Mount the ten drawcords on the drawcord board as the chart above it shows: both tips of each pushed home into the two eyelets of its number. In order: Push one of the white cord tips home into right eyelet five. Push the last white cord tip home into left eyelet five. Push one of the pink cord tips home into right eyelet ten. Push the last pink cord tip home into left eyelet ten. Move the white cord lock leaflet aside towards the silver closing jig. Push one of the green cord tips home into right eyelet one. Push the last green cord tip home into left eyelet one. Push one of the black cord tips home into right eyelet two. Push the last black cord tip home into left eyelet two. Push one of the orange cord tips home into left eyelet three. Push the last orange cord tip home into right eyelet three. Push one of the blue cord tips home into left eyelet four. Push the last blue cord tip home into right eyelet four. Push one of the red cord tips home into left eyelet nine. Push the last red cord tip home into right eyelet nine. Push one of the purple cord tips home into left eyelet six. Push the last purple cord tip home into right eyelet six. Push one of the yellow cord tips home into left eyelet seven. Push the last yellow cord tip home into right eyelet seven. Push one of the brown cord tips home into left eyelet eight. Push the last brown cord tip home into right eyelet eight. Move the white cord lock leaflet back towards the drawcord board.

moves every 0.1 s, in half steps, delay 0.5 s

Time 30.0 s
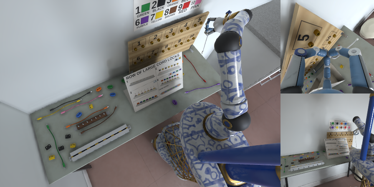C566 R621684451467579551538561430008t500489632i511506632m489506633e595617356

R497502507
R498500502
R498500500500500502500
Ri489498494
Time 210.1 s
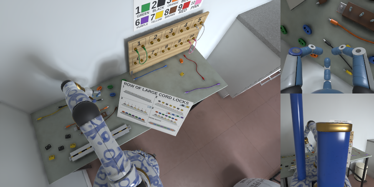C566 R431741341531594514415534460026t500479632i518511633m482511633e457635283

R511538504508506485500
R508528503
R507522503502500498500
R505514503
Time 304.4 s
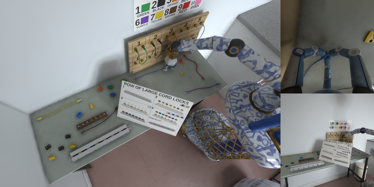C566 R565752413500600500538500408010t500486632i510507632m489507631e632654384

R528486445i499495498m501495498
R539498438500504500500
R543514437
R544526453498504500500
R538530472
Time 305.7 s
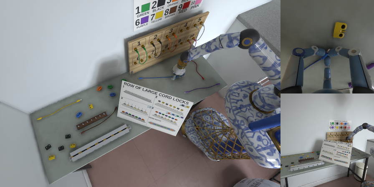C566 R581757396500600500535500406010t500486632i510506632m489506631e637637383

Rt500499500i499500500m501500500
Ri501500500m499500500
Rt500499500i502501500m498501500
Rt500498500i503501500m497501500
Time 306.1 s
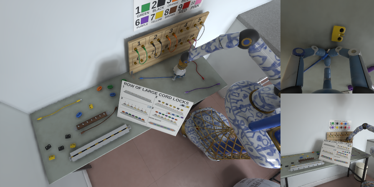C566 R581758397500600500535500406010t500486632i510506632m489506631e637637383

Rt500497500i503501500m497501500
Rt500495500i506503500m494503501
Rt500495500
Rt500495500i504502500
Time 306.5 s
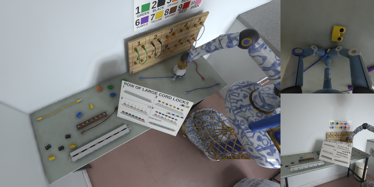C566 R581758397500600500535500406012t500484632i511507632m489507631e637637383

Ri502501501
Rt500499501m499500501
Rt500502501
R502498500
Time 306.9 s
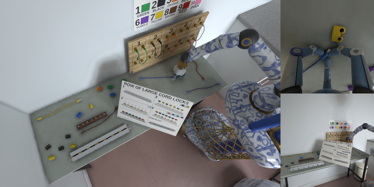C566 R581758397500600500535500406022t500480632i516509632m484510632e637637383

R502498500t500503500
R500490500
R500476500500502500500t500501500
R498466500502514498500
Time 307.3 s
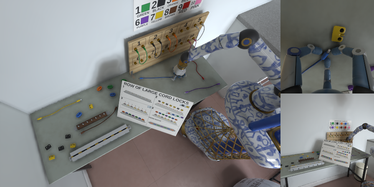C566 R581758397500600500535500406026t500477633i517510632m482510632e637637383

R496462499503530493500t500499500
R492464497505552491500
R487472496508572489500
R485478496514584486500
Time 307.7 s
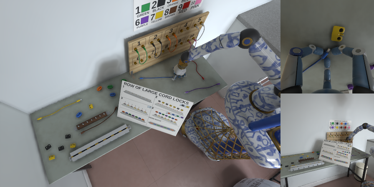C566 R581755397500600500535500406025t500480633i518510632m482510633e638635383

R485482496516588486500
R485482496520588487500
R485482496523588489500
R485484494525586488500
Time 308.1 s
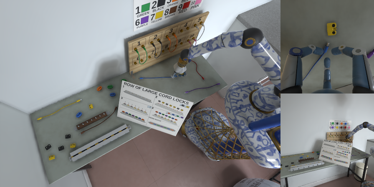C566 R580748396507600503500503400025t500479633i518510632m482510633e635632377

R487484496527582490500
R490488497525566492500
R493490497518546495500
R496494499512526498500
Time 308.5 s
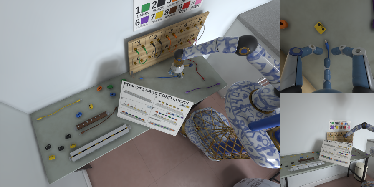C566 R577745396520598508441519421025t500479633i518510632m482510633e627635368

hold
hold
hold
R505510503501502492500
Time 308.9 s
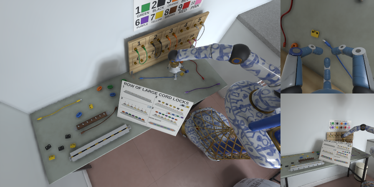C566 R575742395531595511413533462025t500479633i518510632m482510633e622641362

R509524505504504485500
R511542506507506477500
R515550508508506473500
R515548506509504476500
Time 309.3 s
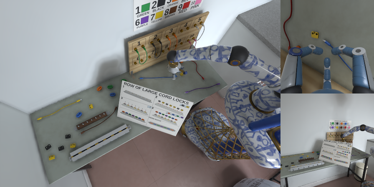C566 R575742395531594512412534467025t500479633i518510632m482510633e621642361

R513538504506502485500
R508528503503502492500
R507522503
R504516501
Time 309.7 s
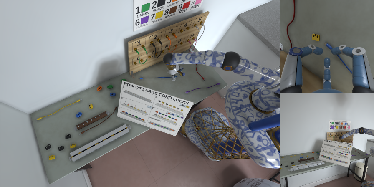C566 R578749397546588514417548472025t500479633i518510633m482510633e618659360

R504510499
hold
hold
R500500502
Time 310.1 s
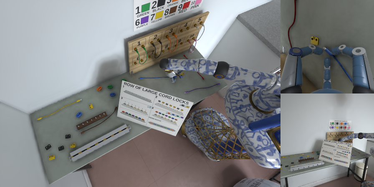C566 R580755398553584516420555474025t500479633i518510633m482510633e618673360

R501498504t500503500i498499501m503500501
R500500502t500505500i496498500m504498500
R500502500t500505500m504498500
R500504500t500505500i495498500m505498500
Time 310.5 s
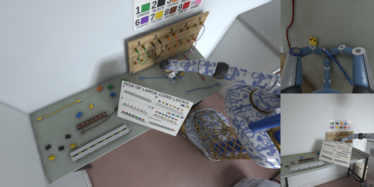C566 R580756398552584516420555474025t500479633i517510632m482509632e618673360

R502506500t500504500i496498500m505498500
R502506500t500504500i496498500
R502508500t500504500i496498500m505498500
Rt500499500i498500500m501501500
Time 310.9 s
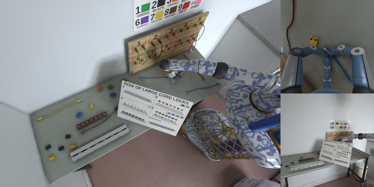C566 R580756398552584516420555474018t500483633i515508633m485508633e618674360

Rt500502498i497499498m503499498
R502500500t500503497i495498496m505498496
R502490500500500502500t500504498i495499497m505499497
R498474500497500508500i495499497m506499497
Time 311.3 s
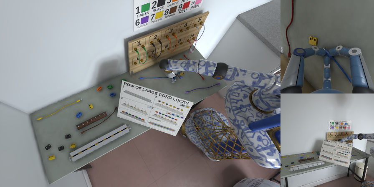C566 R580757398552584516420555474010t500487633i512506633m488506633e618675360

R494458499494500517500i494498496m507498496
R492458499493500521500i493498495m507498495
R492468497493500521500t500502499i492497494m508497494
R496482499496500515500i491497494m509497494
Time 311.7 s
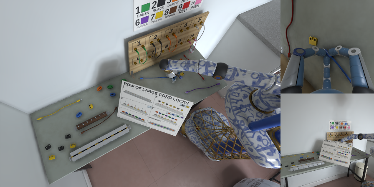C566 R580756398552584516420554474008t500489631i511505632m489505632e618672360

hold
R500498500
Ri490498494
Rt500501501
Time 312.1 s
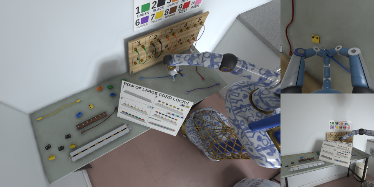C566 R578749397540591512414542472008t500489631i512505632m489505632e619653362

R500490500498496500500
R502474500498494502500t500500501i490498493m510498493
R504448501501488504500
R506420501501480508500
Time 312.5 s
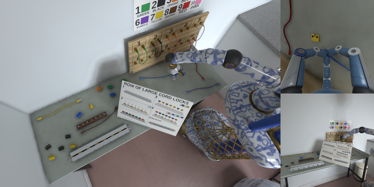C566 R578748398538592512412539472007t500490630i512505632m489505632e620650362

R508396503499472510500
R510380503499468510500
R513376504503460510500
R515380504506450511500i489499493
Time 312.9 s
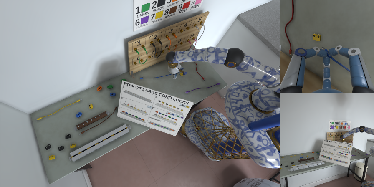C566 R578743398535593513413538468007t500490631i511505632m489505632e621643362

R519384505510438513500
R521390507514430514500t500499501e590396463
R519402505518432512500
R517414506519440507500i489498492
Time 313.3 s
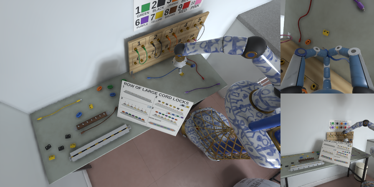C566 R580719399523595521421531448007t500490631i511505632m489505632e631619358

R513438506517456504500
R509460505512472500500t500499501
R504480501506486499500m511499493
R500492500502496500500
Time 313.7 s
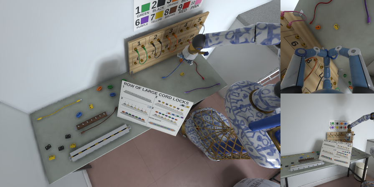C566 R583696400499593536450531419007t500490631i511505632m489505632e650598351

hold
Rt500500501
hold
B500494500
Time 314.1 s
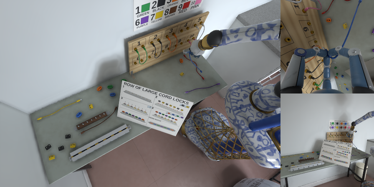C566 R584686401488589543470538412007t500490631i511505632m489505632e659591348

B499483500
B498470500
R506498501500500502500 B498459500
B498452500
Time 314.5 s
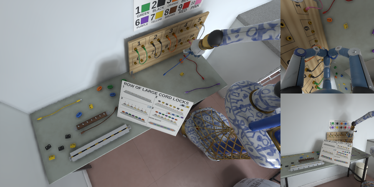C566 R584686401488589543470538413008t500489632i511505632m489505632e659591348

B498450500
B498453500
B498461500
B499472500
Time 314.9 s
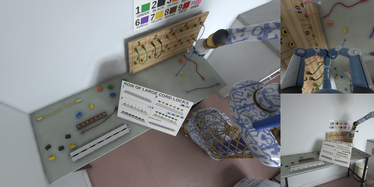C566 R595686404488589543470538413008t500489632i511505632m489505632e670591350

B499486500
hold
hold
hold
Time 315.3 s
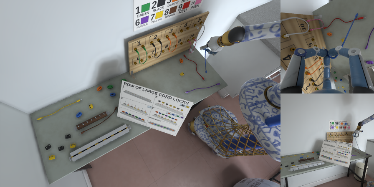C566 R614686409487589543470538413008t500489632i511505632m489505632e689591355

hold
hold
hold
hold
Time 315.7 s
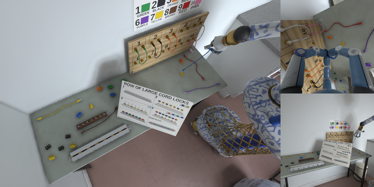C566 R617686409488589543470538413008t500489632i511505632m489505632e692591356

hold
hold
R492498503502492498500
R485496508505482495500
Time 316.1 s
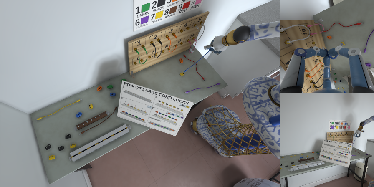C566 R618686410488589543470538413008t500489632i511505632m489505632e692591356

R470494517513466492500
R455492525519450489500
R436490534526438482500
R425488541533432475500
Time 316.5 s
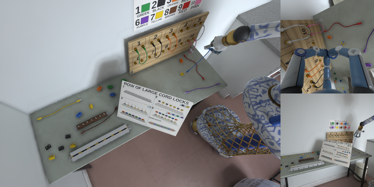C566 R617686410487589543472539412008t500489632i511505632m489505632e692591356

R418490544536440470500
R418492548534454471500
R424500550531470475500
R434506548527486480500
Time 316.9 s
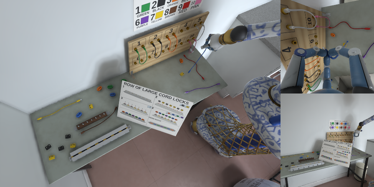C566 R608685415480585549505551414008t500489632i511505632m489505632e688594359

R448510546522496487500
R460514542517500493500
R475512534
R483510525506502501500
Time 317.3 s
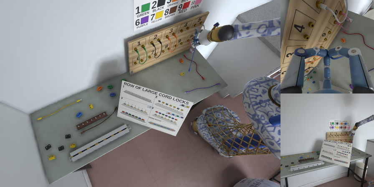C566 R591683425478577560544562436008t500489632i511505632m489505632e677604364

R490504516
R493502507
R498500502
R500500502502498500500
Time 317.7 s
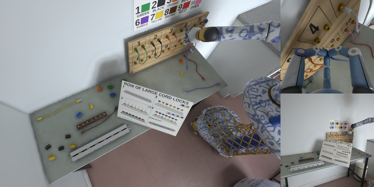C566 R582686434482571568550566444008t500489632i511505632m489505632e667616366

hold
hold
hold
hold
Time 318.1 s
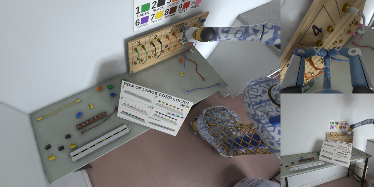C566 R580687436482570569549567444008t500489632i511505632m489505632e665618367

R500500502498500500500
R501500506
R499500510498500498500
R498500512
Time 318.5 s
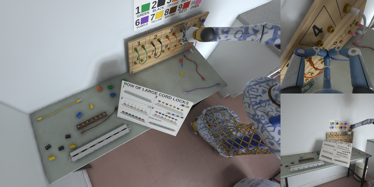C566 R580687436482570569550567445008t500489632i511505632m489505632e665618367

R496500513498500500500
R496500511
R493498509
R493500509
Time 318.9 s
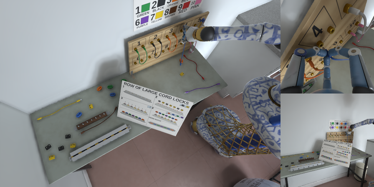C566 R580687437482571568550566445008t500489632i511505632m489505632e665619368

R496500511
R496500511
hold
hold
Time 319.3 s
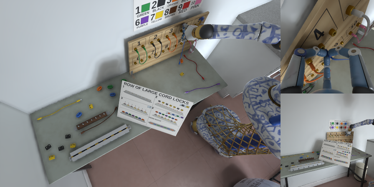C566 R579687440482571568550566444008t500489632i511506632m489506632e664621369

hold
R500498502i493498496m507499496
R502498500i499500499m501500499
Rt500499500i501500500m499500500
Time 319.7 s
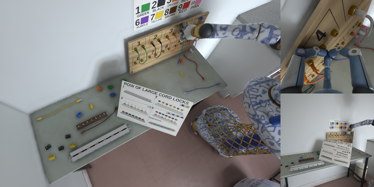C566 R578687441482572568550566444008t500489632i511507632m489506632e664622370

R502500500502500500500t500498500i501501500m499501500
R500502500507498503500t500497500i502501500m498501500
R502502500513496508500t500497500i502502500m498502500
R504504497522492513500t500494500i505503500m496503500
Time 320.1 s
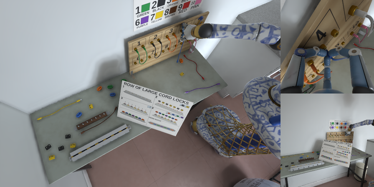C566 R578687441482571568550566444009t500489632i511507632m489506632e664622370

R503504495531490518500i504502500
R503506493533490519500
R503506493533490519500
R501506496526492514500
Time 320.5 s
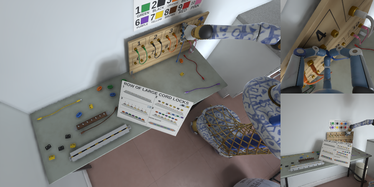C566 R579687441479568571549570448013t500487632i513508632m487507632e664620368

R501504496520496511500t500503500i498499500m502498500
Rt500505500i496498500m504497500e488510475
hold
Rt500504500i496498500m504498500
